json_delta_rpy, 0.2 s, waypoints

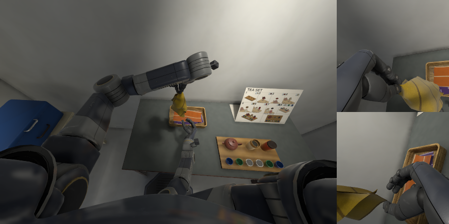R 480 -92 208, 87 49 4, 48 -82 -32, 23, tips 15 28 124, 24 65 125, 6 66 125, -10 40 66, -21 39 59. L 521 -31 454, 0 0 -100, -87 -49 0, 0, tips 16 -38 125, 23 -48 125, 6 -47 126, -10 -43 56, -22 -41 51. Base. Head 3 56. Camera 103 4 870, 56 3 -83, 5 -100 0

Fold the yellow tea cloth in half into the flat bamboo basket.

{"right": {"position": {"x": 8.7, "y": 6.4, "z": -0.1}, "rotation": {"roll": 4.0, "pitch": 0.8, "yaw": 0.0}, "thumb": {"thumb_x": 0.2, "thumb_y": 0.5, "thumb_z": -0.6}, "index": {"index_x": 0.0, "index_y": 0.3, "index_z": 0.0}, "middle": {"middle_x": 0.0, "middle_y": -0.5, "middle_z": -0.7}, "ring": {"ring_x": -0.1, "ring_y": -0.2, "ring_z": -0.8}, "little": {"little_x": 0.2, "little_y": 0.0, "little_z": 0.1}}, "left": {"position": {"x": 0.0, "y": 0.1, "z": 0.3}, "thumb": {"thumb_x": 1.7, "thumb_y": -25.2, "thumb_z": -10.4}, "index": {"index_x": -3.7, "index_y": 11.0, "index_z": -4.6}, "middle": {"middle_x": -1.6, "middle_y": 10.8, "middle_z": -6.6}, "ring": {"ring_x": -0.1, "ring_y": -0.3, "ring_z": -0.2}, "little": {"little_x": 0.4, "little_y": 0.2, "little_z": 0.2}}}
